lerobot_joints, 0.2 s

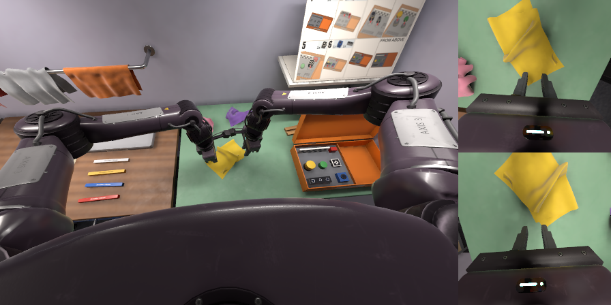R joints 83 35 -110 95 -60 -3 53, 455 -118 81, -2 13 -99, 99 11 -1, 28. L joints 74 26 -99 95 -65 -13 71, 436 30 81, 3 -17 -99, -99 -10 -1, 28. Torso joints 798. Base. Head -6 62. Camera 121 -7 710, 47 -5 -88, -10 -99 0
{"right_j1.pos": 83.1, "right_j2.pos": 34.6, "right_j3.pos": -110.4, "right_j4.pos": 94.9, "right_j5.pos": -60.2, "right_j6.pos": -3.0, "right_j7.pos": 53.0, "right_grip.pos": 25, "left_j1.pos": 73.8, "left_j2.pos": 26.0, "left_j3.pos": -99.3, "left_j4.pos": 94.5, "left_j5.pos": -64.8, "left_j6.pos": -13.4, "left_j7.pos": 70.7, "left_grip.pos": 25, "t1.pos": 798.2, "forward.pos": 0.0, "left.pos": 0.0, "turn_left.pos": 0.0, "pan.pos": -5.8, "tilt.pos": 61.8}

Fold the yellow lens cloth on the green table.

{"right_j1.pos": 84.6, "right_j2.pos": 32.5, "right_j3.pos": -113.1, "right_j4.pos": 91.8, "right_j5.pos": -58.8, "right_j6.pos": -0.1, "right_j7.pos": 44.6, "right_grip.pos": 25, "left_j1.pos": 71.8, "left_j2.pos": 26.4, "left_j3.pos": -98.6, "left_j4.pos": 97.2, "left_j5.pos": -64.9, "left_j6.pos": -17.4, "left_j7.pos": 79.8, "left_grip.pos": 25, "t1.pos": 797.7, "forward.pos": 0.2, "left.pos": -0.2, "turn_left.pos": 0.0, "pan.pos": -5.8, "tilt.pos": 61.8}
